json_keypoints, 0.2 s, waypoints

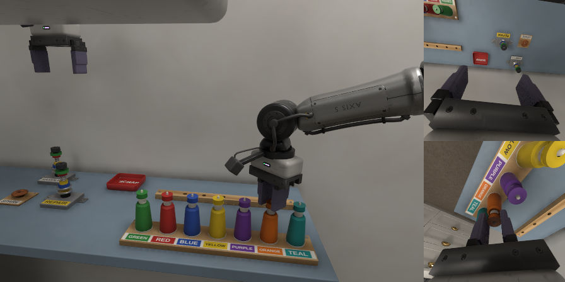R 352 -218 110, 0 0 -100, 65 76 0, 24. L 405 302 368, 0 0 -100, 0 100 0, 94. Base. Camera -161 -188 378, 94 19 -27, 20 -98 2
{"right": {"points": [351.7, -217.4, 229.5, 337.5, -234.6, 109.5, 366.2, -200.9, 109.5]}, "left": {"points": [405.1, 302.1, 488.0, 404.9, 359.1, 368.0, 405.0, 245.1, 367.9]}, "base": [0.0, 0.0, 0.000]}

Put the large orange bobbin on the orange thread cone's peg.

{"right": {"points": [352.1, -217.5, 229.7, 334.3, -238.1, 109.9, 369.5, -198.1, 109.6]}, "left": {"points": [404.9, 301.2, 488.5, 404.7, 358.3, 368.5, 404.8, 244.3, 368.4]}, "base": [0.5, 0.0, 0.000]}
